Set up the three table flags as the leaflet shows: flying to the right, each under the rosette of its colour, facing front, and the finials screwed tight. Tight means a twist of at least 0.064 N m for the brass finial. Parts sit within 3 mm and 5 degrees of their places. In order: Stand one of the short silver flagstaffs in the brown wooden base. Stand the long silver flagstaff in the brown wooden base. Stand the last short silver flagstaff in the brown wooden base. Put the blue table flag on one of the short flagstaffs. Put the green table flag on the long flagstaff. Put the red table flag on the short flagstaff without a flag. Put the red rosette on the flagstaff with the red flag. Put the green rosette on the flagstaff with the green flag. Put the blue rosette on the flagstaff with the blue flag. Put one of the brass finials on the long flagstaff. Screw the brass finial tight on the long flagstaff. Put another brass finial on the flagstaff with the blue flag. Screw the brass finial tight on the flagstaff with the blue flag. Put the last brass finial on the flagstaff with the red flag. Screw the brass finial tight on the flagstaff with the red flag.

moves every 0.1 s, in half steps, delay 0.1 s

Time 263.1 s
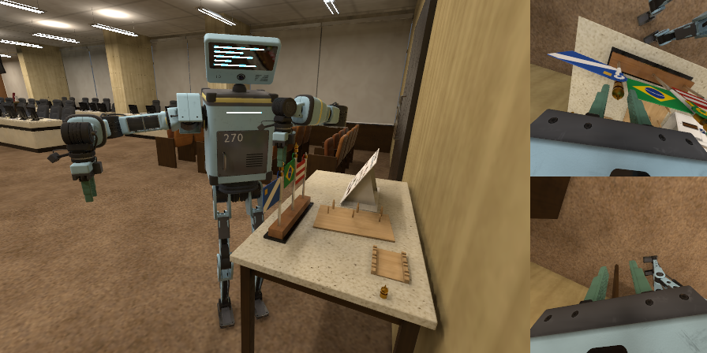C518 R355593445500600500464500593038e334542519 L518572485500600500511500599029e578527533

L500500500500386502500
L498500500500394502496
L500502500500432500500
L500500500500476500496
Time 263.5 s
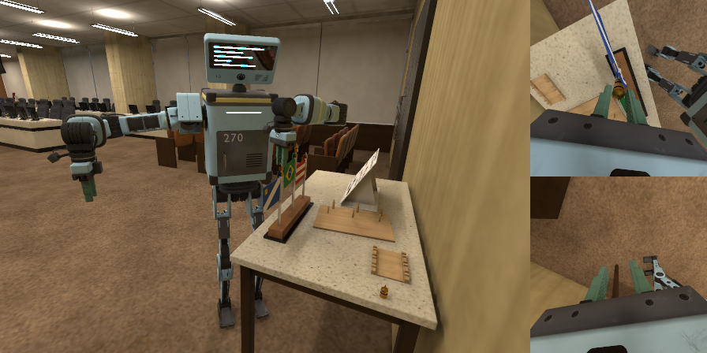C518 R355593445500600500464500593038e334543519 L518572485500600500437500577025e578526533

hold
L500500500500500500496
hold
hold
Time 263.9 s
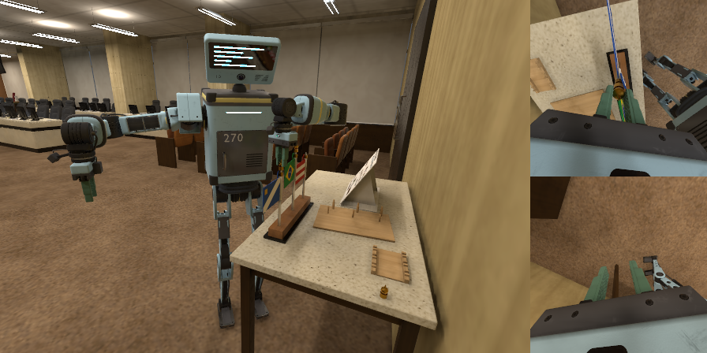C518 R355593445500600500464500593038e334543519 L518572485500600500433500574020e578526533

hold
L500500500500546500496
L500500500500590500500
L500500500500606500500
L500500500500608498500
